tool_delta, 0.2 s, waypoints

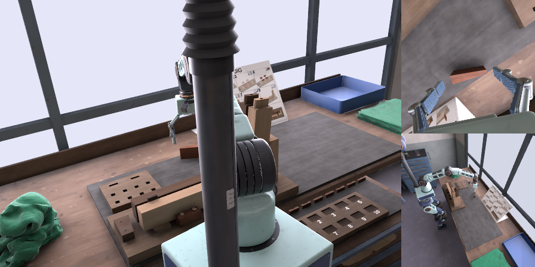R -76 639 1285, 1 100 -1, -99 1 -11, 130. Base. Camera 731, -3 43 90, 100 7 0

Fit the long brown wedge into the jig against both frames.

R499499509500500500500 B500500500
